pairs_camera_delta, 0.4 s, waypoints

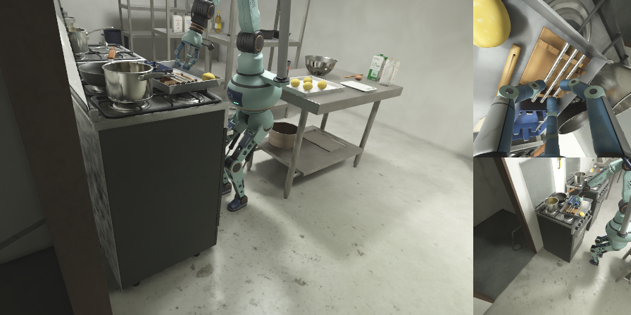R -234 -410 1291, -37 91 20, -62 -8 -78, 27, tips 0 -21 147, 19 11 147, -18 10 146. Base. Camera 1314, 10 -87 -49

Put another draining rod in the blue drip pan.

position x=+10 y=+3 z=-1 rotation rx=+0.0 ry=+0.4 rz=-0.6 grip=+1 thumb thumb_x=+0 thumb_y=+0 thumb_z=+0 index index_x=+0 index_y=+0 index_z=+0 middle middle_x=+0 middle_y=+0 middle_z=+0
